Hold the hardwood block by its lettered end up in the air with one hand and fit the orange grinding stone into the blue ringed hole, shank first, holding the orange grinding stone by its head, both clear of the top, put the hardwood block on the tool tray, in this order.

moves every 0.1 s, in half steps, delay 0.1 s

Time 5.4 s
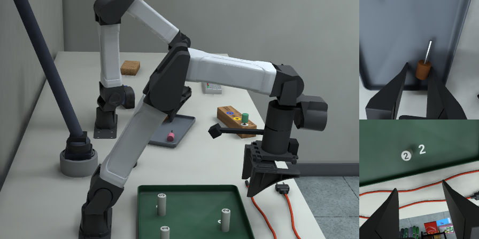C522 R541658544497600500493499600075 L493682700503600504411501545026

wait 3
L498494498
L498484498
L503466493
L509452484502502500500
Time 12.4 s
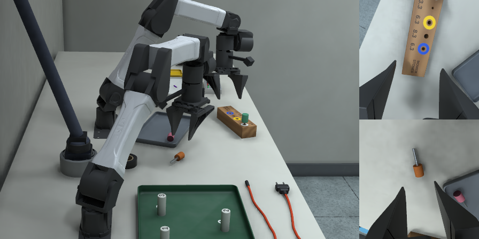C522 R504666634502600504413500550050 L544664707510597477407501464075

R498512500 L498510502500500498500
R498520500 L499520504501500494500
R500536500 L497536505500500492500
R502546500 L497544507502502487500
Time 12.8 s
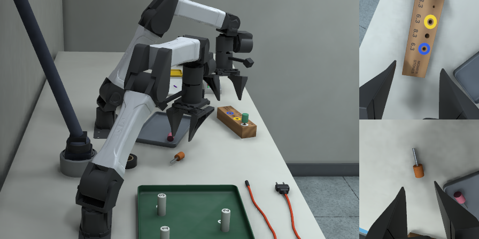C522 R504668634502600504413500550050 L544666708511597477407502464075

R498550502 L497550507503502487500
R498548502 L499554504503502487500
R502538500500500500500 L500548502
R498530500 L500538502
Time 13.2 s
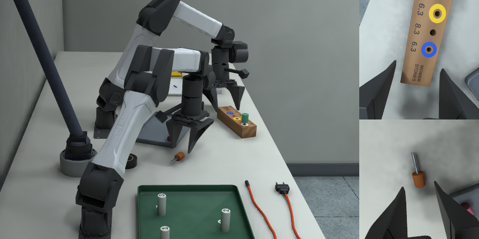C522 R505677634502600503413500550050 L544676709517596478407509465075

R500520500 L500524502
R500516500 L498520500
hold
hold
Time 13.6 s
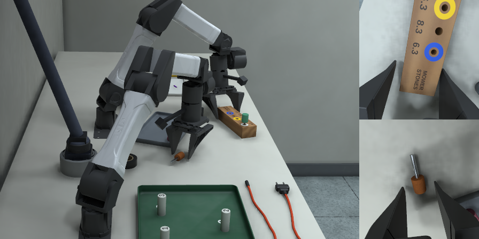C522 R504681634502600504413500550050 L544681709520596479407512465075

hold
R500508498498500500460 L498508498498500500460
R500508498498500500460 L498508498498500500460
R502506498500500500460 L496506503498500502460
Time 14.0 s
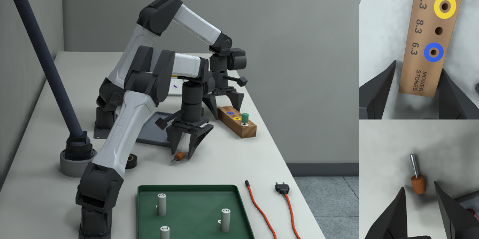C522 R504681634502600504413500550043 L544681709520596479407512465073

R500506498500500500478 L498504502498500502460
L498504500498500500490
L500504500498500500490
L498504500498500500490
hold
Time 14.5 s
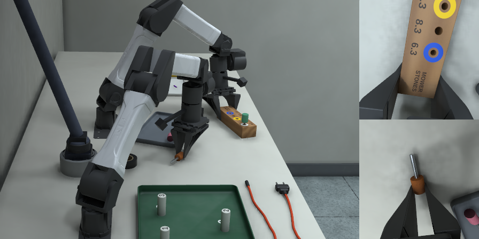C522 R505681634502600504413500550018 L544681709519596479407511465050

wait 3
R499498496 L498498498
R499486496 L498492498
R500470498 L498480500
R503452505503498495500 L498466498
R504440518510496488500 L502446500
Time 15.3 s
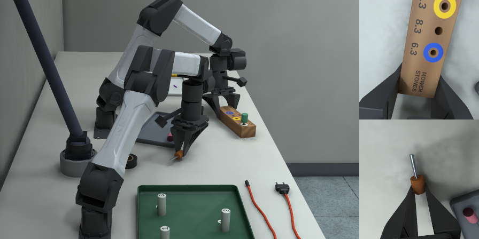C522 R504678634502600503413500550018 L543681708518596479407509466050

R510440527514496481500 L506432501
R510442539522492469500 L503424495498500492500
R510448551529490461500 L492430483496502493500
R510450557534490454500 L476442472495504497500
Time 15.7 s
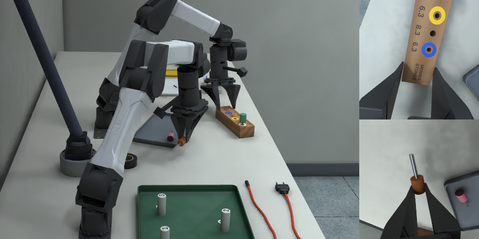C522 R506669639516598514412508547018 L543671708518596479407510466051

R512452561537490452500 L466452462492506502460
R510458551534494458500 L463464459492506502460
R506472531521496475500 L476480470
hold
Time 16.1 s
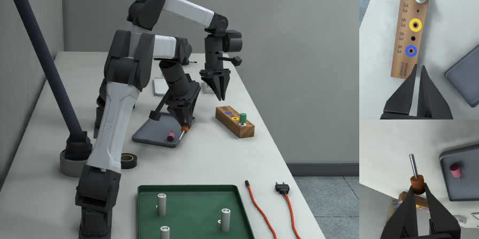C522 R508662649540585534414522546018 L537663702517595474406508468000

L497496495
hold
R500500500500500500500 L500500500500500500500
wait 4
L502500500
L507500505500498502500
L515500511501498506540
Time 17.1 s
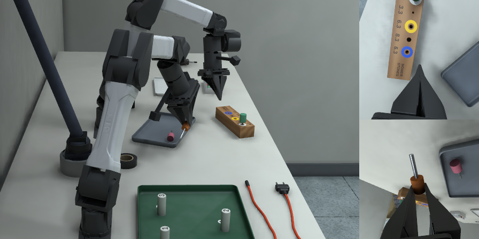C522 R508662650541584536414523546018 L537663701517595474406508468000

L526504517502496510540
L530506525500494512540
L527506523500496510540
L524502516500498508500
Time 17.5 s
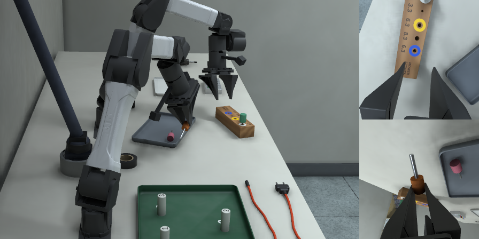C522 R508662650541584536414523546018 L540663705513596475406504465053

L514502509501498506500
hold
L499502504
hold
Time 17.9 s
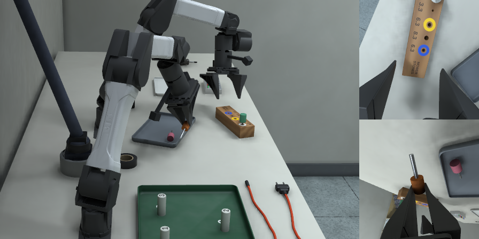C522 R509662650542584536414523546018 L543663707510596476407501465075

L500504500
L500510502
L499520504502500498500
L499538504503502493500
L495556505502502491500
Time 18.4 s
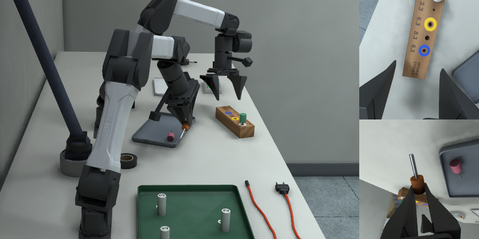C522 R508662650542584536414523546018 L544665707512596476406503465075

L495560507504502489500
L498556509504502489500
L501546506504502491500
L501534504
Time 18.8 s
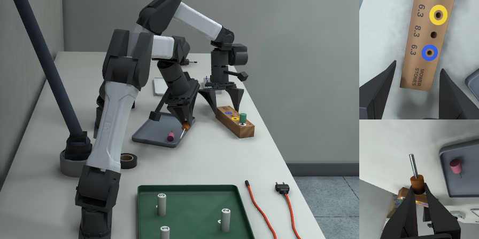C522 R508662650541584536414523546018 L543677708516596478406508466075

L499524504501500496500
L496518503
hold
hold
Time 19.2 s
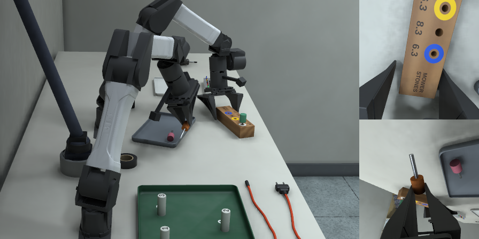C522 R509662650542584536414523546018 L543681709519596479406511467075

hold
L498504500498500500460
L498504500498500500460
L500504500498500500460
L500504500500500500490
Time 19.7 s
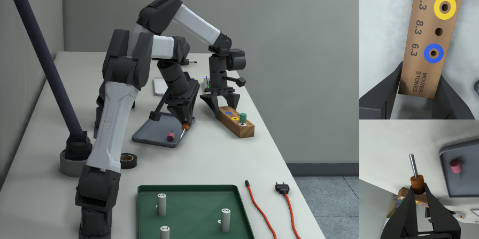C522 R508662650541584536414523546018 L543681709518596479406511466049

L500504500500500500490
L498504502500500500490
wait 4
R499494506505500495500 L500498500
R501488514510500490500 L500490500
R503478524517500482500 L498476500
R501464536525500474500 L500460500
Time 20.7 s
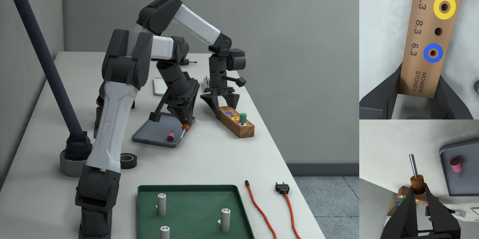C522 R509661651544582538415524547018 L543681708518596479406510467050

R500450549536502466500 L500442498
R499440555541504461500 L500426492497500495500
R499432553545506460500 L494418479494502493500
R497430547547508462500 L485420466493504493500
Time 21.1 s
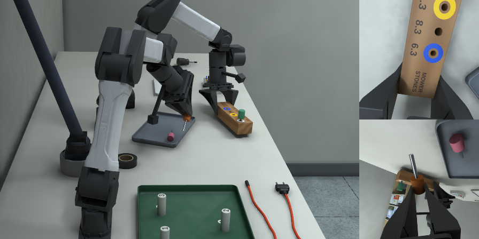C522 R509655659558563551421530553018 L541676708515597479406507467050

R495426544548510466500 L471426449491506494500
R490424543551514469500 L461432437487506495500
R490424539552516473500 L452434426485508495500
R492426532550516475500 L452434424483508495500
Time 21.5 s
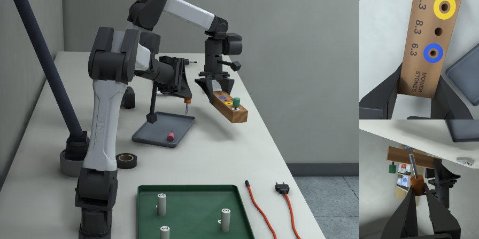C522 R508643668573532560432529567018 L535665702514596477405507469050

R502442530543514481500 L457438429483508495500
R510462529534512487500 L461446437485506497500
R518484527521508494500 L472456451487504497500
R522492526512506498500 L484464462
